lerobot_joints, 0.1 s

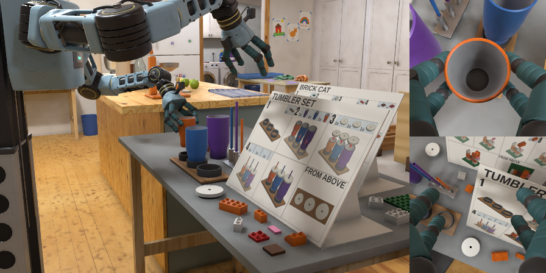R joints 80 53 -63 101 -100 73 -79, 585 -172 338, 49 35 -80, 58 -82 0, 84, tips 19 -50 131, 19 51 131, -19 50 131, -19 -50 131. L joints 2 48 -18 121 -113 61 -118, 445 145 127, 35 -60 -72, -86 -50 0, 50, tips 19 32 131, 19 -33 131, -19 -34 131, -19 33 131. Torso joints 730. Base. Camera 272 -1247 386, 16 96 -21, 99 -17 -1
{"right_j1.pos": 79.6, "right_j2.pos": 52.5, "right_j3.pos": -63.3, "right_j4.pos": 101.2, "right_j5.pos": -100.0, "right_j6.pos": 73.0, "right_j7.pos": -78.6, "right_grip.pos": 75, "right_thumb_x.pos": 19.1, "right_thumb_y.pos": -49.9, "right_thumb_z.pos": 130.7, "right_index_x.pos": 18.6, "right_index_y.pos": 50.6, "right_index_z.pos": 131.2, "right_middle_x.pos": -18.6, "right_middle_y.pos": 50.1, "right_middle_z.pos": 131.2, "right_ring_x.pos": -18.6, "right_ring_y.pos": -49.6, "right_ring_z.pos": 131.1, "left_j1.pos": 2.5, "left_j2.pos": 47.9, "left_j3.pos": -18.1, "left_j4.pos": 121.2, "left_j5.pos": -113.5, "left_j6.pos": 60.7, "left_j7.pos": -118.2, "left_grip.pos": 44, "left_thumb_x.pos": 18.8, "left_thumb_y.pos": 32.4, "left_thumb_z.pos": 130.9, "left_index_x.pos": 18.6, "left_index_y.pos": -33.4, "left_index_z.pos": 131.0, "left_middle_x.pos": -18.6, "left_middle_y.pos": -34.0, "left_middle_z.pos": 131.1, "left_ring_x.pos": -18.6, "left_ring_y.pos": 33.4, "left_ring_z.pos": 131.2, "t1.pos": 729.7, "forward.pos": 0.0, "left.pos": 0.0, "turn_left.pos": 0.0}

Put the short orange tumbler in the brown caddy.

{"right_j1.pos": 79.6, "right_j2.pos": 52.5, "right_j3.pos": -63.3, "right_j4.pos": 101.2, "right_j5.pos": -100.0, "right_j6.pos": 73.0, "right_j7.pos": -78.6, "right_grip.pos": 76, "right_thumb_x.pos": 19.0, "right_thumb_y.pos": -50.1, "right_thumb_z.pos": 130.7, "right_index_x.pos": 18.6, "right_index_y.pos": 50.6, "right_index_z.pos": 131.1, "right_middle_x.pos": -18.6, "right_middle_y.pos": 51.1, "right_middle_z.pos": 131.0, "right_ring_x.pos": -18.6, "right_ring_y.pos": -50.6, "right_ring_z.pos": 131.0, "left_j1.pos": 4.3, "left_j2.pos": 44.1, "left_j3.pos": -23.2, "left_j4.pos": 121.2, "left_j5.pos": -119.6, "left_j6.pos": 60.3, "left_j7.pos": -114.8, "left_grip.pos": 31, "left_thumb_x.pos": 18.6, "left_thumb_y.pos": 22.5, "left_thumb_z.pos": 129.3, "left_index_x.pos": 18.6, "left_index_y.pos": -17.6, "left_index_z.pos": 128.1, "left_middle_x.pos": -18.6, "left_middle_y.pos": -17.6, "left_middle_z.pos": 128.1, "left_ring_x.pos": -18.6, "left_ring_y.pos": 17.5, "left_ring_z.pos": 128.1, "t1.pos": 729.7, "forward.pos": 0.0, "left.pos": 0.0, "turn_left.pos": 0.0}
